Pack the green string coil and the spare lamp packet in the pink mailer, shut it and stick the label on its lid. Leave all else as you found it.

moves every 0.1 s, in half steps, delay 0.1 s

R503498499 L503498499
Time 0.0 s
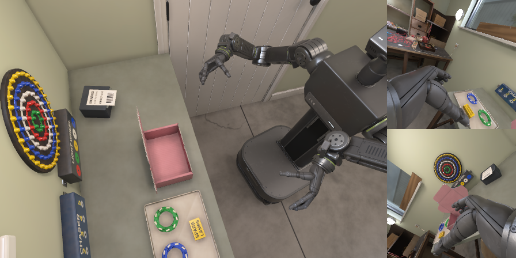C564 R527695400518496402402510481081t513490603i518589604m503590605r489590602l476588586e595743473 L576685293410542486482495598081t513510603i518411604m503411605r489410602l476412586e663628287

R503496499 L503496499
R503488499e500490500 L503488499e498490499
R503476499e500476500 L503478499e498478499
R503462499e500462500 L503464499e497462501
R503450499e498452499 L503452499e500452500
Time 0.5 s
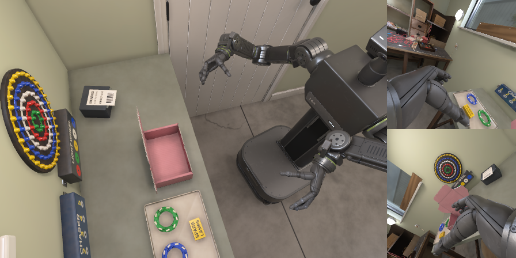C564 R527693400518495402402510481081t513490603i518589604m503590605r489590602l476588586e595740473 L576683292410542486482495598081t513510603i518411604m503411605r489410602l476412586e663625287

R502438501e495444501 L502438501e504446500
R502434501e494440503 L502434501e506444501
R503436499e495442501 L504436500e504446500
R503440499e497444501 L504442500e502446501
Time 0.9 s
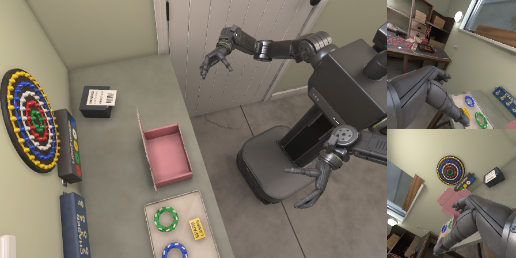C564 R527683400518496402402510481081t513490603i518589604m503590605r489590602l476588586e594731473 L576673293410542486482495598081t513510603i518411604m503411605r489410602l476412586e664616287

R503442499e500446500 L503444499e500446500
R503444499e500446500 L503444499e500446500
R503446499e500446500 L502444501e498446499
R504444500e500446500 L502444501e498446499
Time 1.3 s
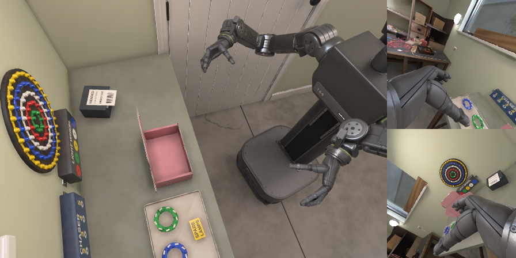C564 R527674400518495402402510481081t513490603i518589604m503590605r489590602l476588586e594722473 L576664292410542486482495598081t513510603i518411604m503411605r489410602l476412586e664608287

R504446500e501446498 L503446499e497446501
R502444501e500446500 L503444499e498446499
R502444501e500444500 L503444499e500446500
R502446501e500446500 L503446499e498446499
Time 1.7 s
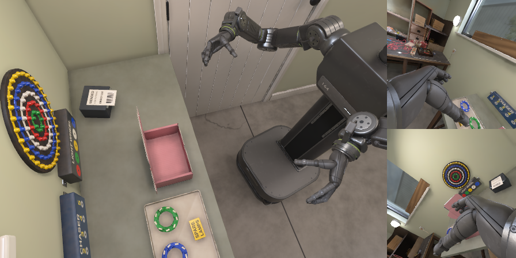C564 R527665400518495402402510481081t513490603i518589604m503590605r489590602l476588586e594713473 L576655293410542486482495598081t513510603i518411604m503411605r489410602l476412586e664599287

R503444499e500446500 L503444499e500446500
R503444499e500446500 L504446500e498446499
R503444499e500446500 L504444500e498446499
R503446499e501446498 L503446499e496446500
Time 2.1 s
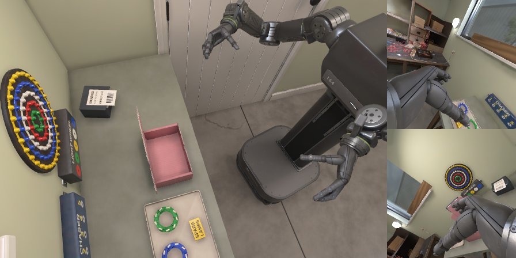C564 R527656400518495402402510481081t513490603i518589604m503590605r489590602l476588586e594704473 L576646293410542486482495598081t513510603i518411604m503411605r489410602l476412586e664590287

R503444499e501446498 L502444501e497444501
R503444499e500446500 L502446501e497444501
R504448500e503448499 L503450499e496446500
R504458500e506454497 L503460499e489450498
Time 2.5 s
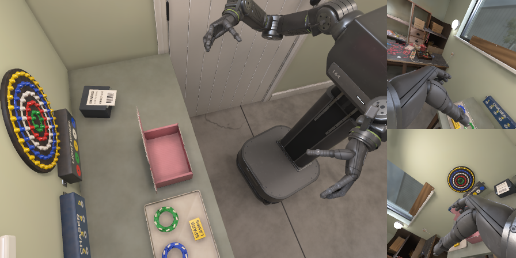C564 R527647400518495402402510481081t513490603i518589604m503590605r489590602l476588586e594695473 L576637293410542486482495598081t513510603i518411604m503411605r489410602l476412586e664581287

R504472500e506468497 L504472500e491464499
hold
L503494499
hold
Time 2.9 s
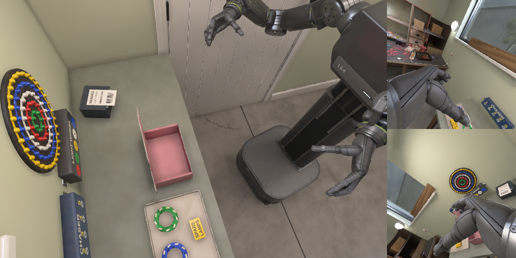C564 R527643400518495402402510481081t513490603i518589604m503590605r489590602l476588586e595691473 L576633293410542486482495598081t513510603i518411604m503411605r489410602l476412586e663576287

hold
hold
hold
L503502499503500499500
L501514503509498496500
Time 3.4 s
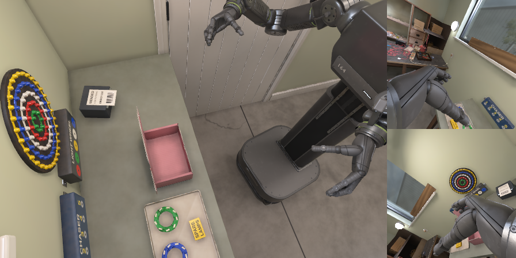C564 R527643400518495402402510481081t513490603i518589604m503590605r489590602l476588586e595691473 L576633293410542486482495598081t513510603i518411604m503411605r489410602l476412586e663576287

L497534505523496493500
L493558512539492486500
L491580520555488481500e466524482
L489602535573482476500e457532479
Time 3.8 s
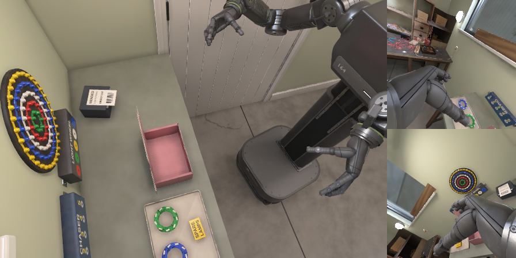C564 R527643400518495402402510481081t513490603i518589604m503590605r489590602l476588586e595691473 L575641294414550491477478595081t513510603i518411604m503411605r489410602l476412586e659579284

L488614556590476474500e450542475
L488620579608470471500e444554469
L485616605624462471500e441566465
L479602627637452472500e440578464
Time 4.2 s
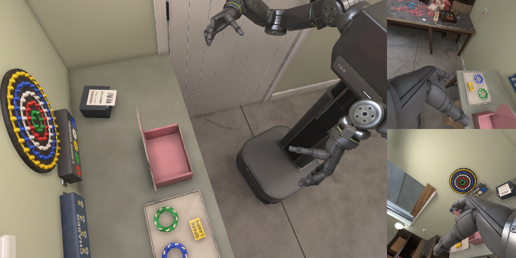C564 R527643400518495402402510481081t513490603i518589604m503590605r489590602l476588586e595691473 L573661306422562510458437565081t513510603i518411604m503410605r489410602l476412586e650587280

R503498499 L466578640646440473500e440590464
L448548643652426474500e442600464
L424518629657412474500e450610463
L399494600658398473500e454620468
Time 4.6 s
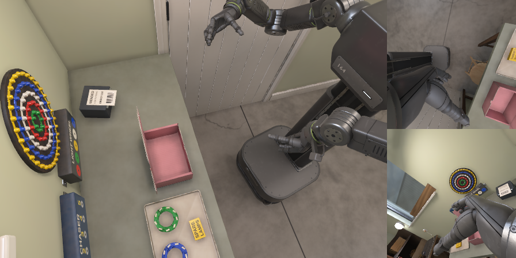C564 R527643400518496402402510481081t513490603i518589604m503590605r489590602l476588586e595691473 L564672330422555530438424480081t513510603i518411604m503410605r489410602l476412586e640601275

L378482558656386469500e462630470
L361486506651376464500e470632475
L357504455641370458500e479634481
L367534407631366452500e487632487
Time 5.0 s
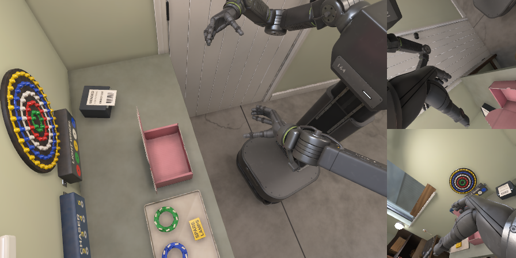C564 R527643400518496402402510481081t513490603i518589604m503590605r489590602l476588586e595691473 L543670335415549518473488404081t513510603i518411604m503410605r489410602l476412586e634621271

L386568375619368447500e496626491
L416600355606372442500
L449626351594380439500
L477640361582392439500
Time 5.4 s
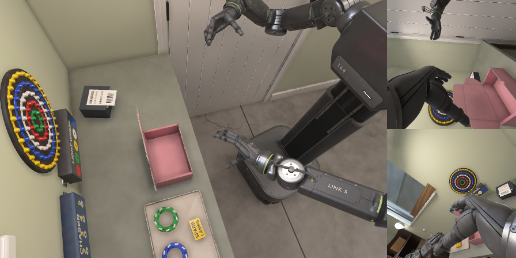C564 R527643400518496402402510481081t513490603i518589604m503590605r489590602l476588586e595691473 L527684313429571497547544424081t513510603i518411604m503410605r489410602l476412586e634639270

L504642379573406443500e516590505
L521634401561420448500e515576506
L531616423549436457500e515562506
L530590446536452466500e510544506
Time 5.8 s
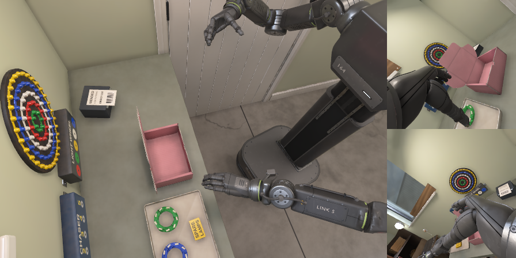C564 R527643400518496402402510481081t513490603i518589604m503590605r489590602l476588586e595691473 L529707295455589500586543474081t513510603i518411604m503410605r489410602l476412586e636652271

L525560466523468477500e509532505
L515532483513482487500e502518504
L509512493e501508503
Le499502502
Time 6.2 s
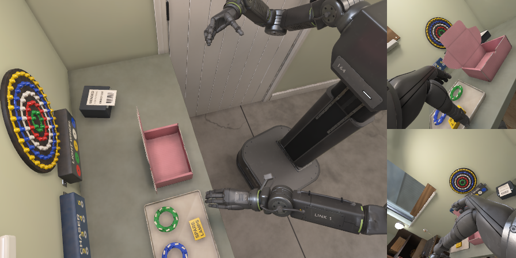C564 R527643400518495402402510481081t513490603i518589604m503590605r489590602l476588586e595691473 L532715291465593504593536492081t513510603i518411604m503410605r489410602l476412586e637656271

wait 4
L504496500
hold
hold
hold
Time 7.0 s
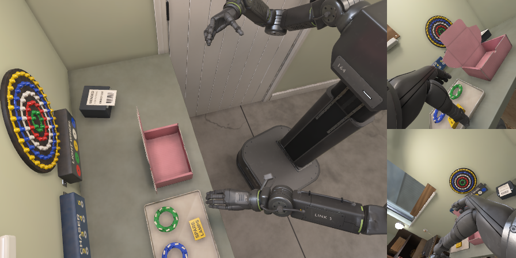C564 R527643400518495402402510481081t513490603i518589604m503590605r489590602l476588586e595691473 L532715291465593504593536492081t513510603i518411604m503410605r489410602l476412586e638656271

hold
B504500499
B513500497
B525500495
B535500494
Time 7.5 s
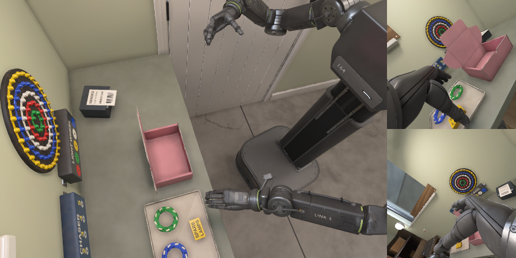C564 R525642399518495402402510482081t513490603i518589604m503590605r489590602l476588586e591691470 L529714291464593504593536491081t513510603i518411604m503410605r489410602l476412586e632656269

B542500492
B547499491
B551499490
B551500490
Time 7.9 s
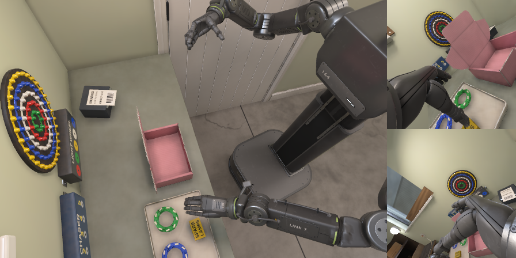C564 R507643393515496401402510484081t513490603i518589604m503590605r489590602l476588586e575691463 L509715284465593505593535489081t513510603i518411604m503410605r489410602l476412586e611656260

B548500490
B544499491
B537499493
B528500495
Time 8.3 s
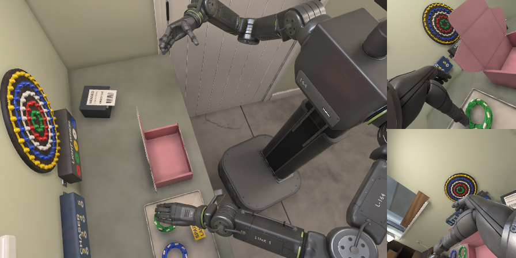C564 R489643387512496401401510487081t513490603i518589604m503590605r489590602l476588586e560691456 L488715279465594506592535486081t513510603i518411604m503410605r489410602l476412586e590656252

B518500497
hold
hold
hold
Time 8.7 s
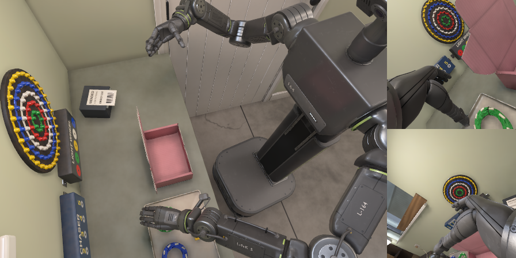C564 R483643386512496401401510488081t513490603i518589604m503590605r489590602l476588586e557691454 L481715277465594506592535485081t513510603i518411604m503410605r489410602l476412586e586656250

hold
hold
hold
hold
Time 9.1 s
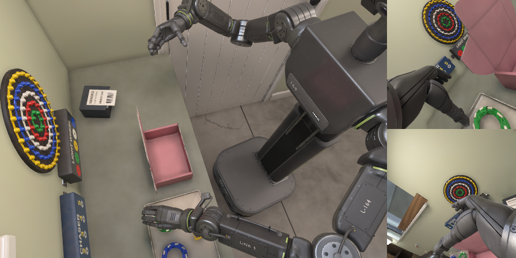C564 R484643386512495401401510488081t513490603i518589604m503590605r489590602l476588586e556691454 L482715277465593506592536486081t513510603i518411604m503410605r489410602l476412586e585656250

hold
hold
hold
Li501500500r500507501l500501501
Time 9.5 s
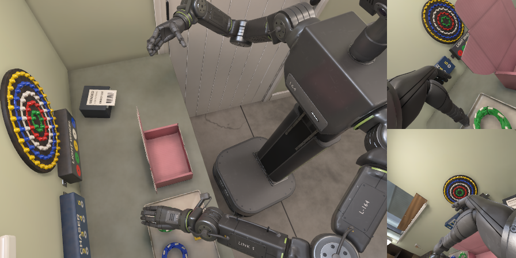C564 R484643386512495401401510488081t513490603i518589604m503590605r489590602l476588586e556691454 L482714277465593506592536485081t513510603i518411604m503410605r489410602l476412586e586656250

Lm501500500r500532497l501517506
Li502500500m502500500r501553476l505544499
Lr502548460l506553476
Lr502525458l504537460
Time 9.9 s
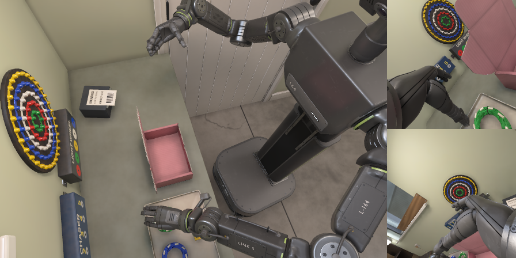C564 R484643386512495401401510488081t513490603i518589604m503590605r489590602l476588586e556691454 L481715277465593506592536485081t513510603i519411604m505410605r491453591l479442591e585656250

Lr501505474
Lr500500492l500500484
Lr500500496l500500495
R498502496503500502500t500505501i500495501m500494500r500495500l500496502 L501504498504494500500t500495501i500508501m500506500r500500498
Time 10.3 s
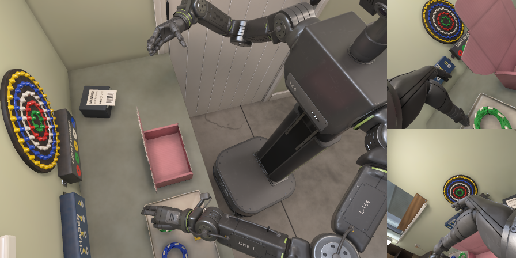C564 R484643386512495401401510488081t513490603i518589604m503590605r489590602l476588586e556691454 L482715277465593506592536485081t513511603i520411604m505410605r491466558l482467552e585656250

R492508490509500508500t500511501i500489501m500489500r500489500l500492504 L501514494513486498500t500489501i500514501m500511500
R481518482520500514500i500488501m500488500r500488500l500492504 L501524491521476496500t500489501i500514501m500512500l501500499
R471528474527500521500t500512500i500488500m500488500r500488500l500494503 L500534488526468495500t500487500i500511500m500512500
R465534468534500525500t500512500i500489500m500488500r500488500l501493503 L499538486530464492500t500488500i500511500m500512500
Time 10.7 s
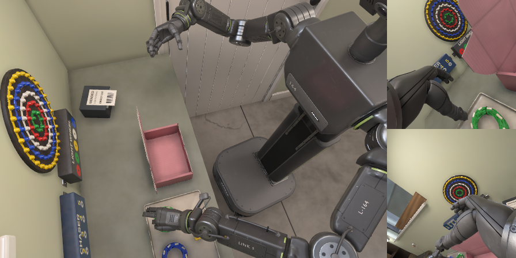C564 R482645384512502401401506488066t513500604i518578606m503579605r490579602l476580590e553690454 L481717276466593510594535496064t513500605i520425606m505421605r492466556l482468550e586661251

R463536464537500529500t500513500i500489500m500488500r500488500l501491502 L499540486532462493500t500488500i500510500m500512500
R461538463538500530500t500513500i500489500m500488500r500488500l500489501 L499538486532462493500t500496500i500501500m500501500
R462538461538502530500t500504500i500499500m500499500r500495500l500491500 L501538487532462493500t500489499i500504499m500504499r500500499l500499499
R461538463539502528500t501511498i500495499m500498499r500495500l500492500 L501538487532462493500t500497500i500502500m500504500r500501500l500499500
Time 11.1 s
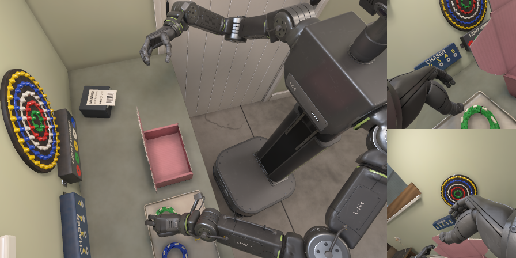C564 R475652378510524403401493488038t513514605i518564606m503564605r490565602l477569592e547686454 L481723275466592520593530522044t513489605i520433606m505431605r492466556l482468550e588669255

R462538461541502529500t500501500i500497500m500497500l500499500 L501540487532460493500t500497500m500505500r500500501
R462538461541500529500t500499500i500499500m500499500l500497500 L501540487531460495500t500498500i500502500m500501500r500500501
R462538461538500530500t500507499i500495499m500497500 L501540487531462495500t501487498i500507499m500505499r500499498l500500499
R462538461538500530500t500501500i500499500m500498500l500499500 L501540487531462495500t499500500i501500500m500501500r500500499l500501500
